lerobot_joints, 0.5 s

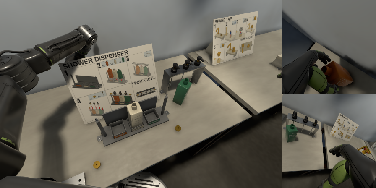R joints 12 86 23 121 86 -89 30, 381 -394 314, 0 0 -100, 100 0 0, 96, tips 15 -12 123, 21 106 124, 4 106 125, -13 107 122, -28 104 102. L joints 86 36 -89 58 54 -104 115, 594 403 134, 0 1 -100, 10 -100 -1, 72, tips 15 -3 124, 24 -90 126, 6 -90 125, -10 -40 66, -22 -39 60. Torso joints 425. Base. Head 7 50. Camera 99 9 569, 64 8 -77, 12 -99 0
{"right_j1.pos": 11.6, "right_j2.pos": 86.5, "right_j3.pos": 22.8, "right_j4.pos": 121.2, "right_j5.pos": 85.9, "right_j6.pos": -89.3, "right_j7.pos": 29.8, "right_grip.pos": 100, "right_thumb_x.pos": 14.9, "right_thumb_y.pos": -12.0, "right_thumb_z.pos": 123.1, "right_index_x.pos": 21.1, "right_index_y.pos": 105.6, "right_index_z.pos": 124.2, "right_middle_x.pos": 3.9, "right_middle_y.pos": 106.3, "right_middle_z.pos": 125.3, "right_ring_x.pos": -12.5, "right_ring_y.pos": 106.7, "right_ring_z.pos": 121.6, "right_little_x.pos": -28.1, "right_little_y.pos": 104.4, "right_little_z.pos": 102.2, "left_j1.pos": 86.0, "left_j2.pos": 35.9, "left_j3.pos": -89.0, "left_j4.pos": 58.2, "left_j5.pos": 54.3, "left_j6.pos": -103.9, "left_j7.pos": 114.8, "left_grip.pos": 75, "left_thumb_x.pos": 15.1, "left_thumb_y.pos": -3.3, "left_thumb_z.pos": 124.4, "left_index_x.pos": 23.7, "left_index_y.pos": -89.8, "left_index_z.pos": 125.6, "left_middle_x.pos": 6.3, "left_middle_y.pos": -90.0, "left_middle_z.pos": 125.5, "left_ring_x.pos": -9.9, "left_ring_y.pos": -40.5, "left_ring_z.pos": 65.9, "left_little_x.pos": -21.6, "left_little_y.pos": -38.8, "left_little_z.pos": 59.8, "t1.pos": 424.6, "forward.pos": 0.0, "left.pos": 0.0, "turn_left.pos": 0.0, "pan.pos": 7.0, "tilt.pos": 50.0}

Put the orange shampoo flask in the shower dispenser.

{"right_j1.pos": 11.6, "right_j2.pos": 86.5, "right_j3.pos": 22.8, "right_j4.pos": 121.2, "right_j5.pos": 85.9, "right_j6.pos": -89.3, "right_j7.pos": 29.8, "right_grip.pos": 100, "right_thumb_x.pos": 14.9, "right_thumb_y.pos": -12.0, "right_thumb_z.pos": 123.1, "right_index_x.pos": 21.1, "right_index_y.pos": 105.6, "right_index_z.pos": 124.2, "right_middle_x.pos": 3.9, "right_middle_y.pos": 106.3, "right_middle_z.pos": 125.3, "right_ring_x.pos": -12.6, "right_ring_y.pos": 106.7, "right_ring_z.pos": 121.6, "right_little_x.pos": -28.2, "right_little_y.pos": 104.3, "right_little_z.pos": 102.2, "left_j1.pos": 85.5, "left_j2.pos": 35.9, "left_j3.pos": -88.9, "left_j4.pos": 58.1, "left_j5.pos": 54.1, "left_j6.pos": -103.4, "left_j7.pos": 114.9, "left_grip.pos": 67, "left_thumb_x.pos": 15.1, "left_thumb_y.pos": -9.3, "left_thumb_z.pos": 124.4, "left_index_x.pos": 23.7, "left_index_y.pos": -84.8, "left_index_z.pos": 125.6, "left_middle_x.pos": 6.3, "left_middle_y.pos": -84.0, "left_middle_z.pos": 125.5, "left_ring_x.pos": -9.9, "left_ring_y.pos": -40.5, "left_ring_z.pos": 65.8, "left_little_x.pos": -21.3, "left_little_y.pos": -38.7, "left_little_z.pos": 59.9, "t1.pos": 424.8, "forward.pos": -0.1, "left.pos": 0.1, "turn_left.pos": 0.0, "pan.pos": 7.0, "tilt.pos": 50.0}
